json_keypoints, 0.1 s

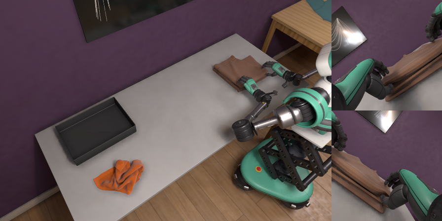R 476 -118 55, 72 10 -69, 68 8 72, 34, tips 16 25 123, 21 73 125, 4 74 125, -14 73 123, -28 76 109. L 475 93 57, 71 -12 -70, -69 12 -72, 34, tips 16 -26 123, 20 -75 125, 4 -75 125, -12 -71 122, -28 -74 109. Base. Camera -131 1179 1279, 48 -35 -80, -59 -81 0
{"right": {"points": [389.5, -130.0, 137.9, 457.3, -120.1, 35.8, 494.0, -115.7, 74.6], "thumb": [15.5, 25.0, 123.4], "index": [20.7, 73.3, 125.1], "middle": [3.9, 73.8, 125.0], "ring": [-13.6, 73.4, 123.0], "little": [-27.8, 75.8, 109.1]}, "left": {"points": [390.4, 108.0, 140.3, 456.8, 96.5, 37.4, 493.8, 90.0, 76.3], "thumb": [15.7, -25.7, 122.7], "index": [20.5, -75.0, 124.9], "middle": [4.5, -74.5, 124.6], "ring": [-12.4, -70.7, 121.7], "little": [-28.1, -73.8, 109.5]}, "base": [0.0, 0.0, 0.000]}

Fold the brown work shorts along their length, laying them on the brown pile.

{"right": {"points": [392.2, -130.3, 138.7, 455.3, -121.0, 31.8, 500.8, -115.4, 79.7], "thumb": [14.5, 12.1, 124.4], "index": [20.8, 74.1, 125.3], "middle": [4.1, 73.7, 125.3], "ring": [-13.3, 73.6, 122.3], "little": [-27.1, 76.6, 109.4]}, "left": {"points": [392.9, 108.3, 140.6, 454.3, 97.7, 32.6, 500.9, 89.5, 81.1], "thumb": [13.7, -10.5, 123.7], "index": [20.9, -74.3, 125.2], "middle": [4.2, -73.9, 125.0], "ring": [-12.4, -74.2, 121.3], "little": [-27.6, -75.6, 109.0]}, "base": [0.1, -0.1, -0.001]}
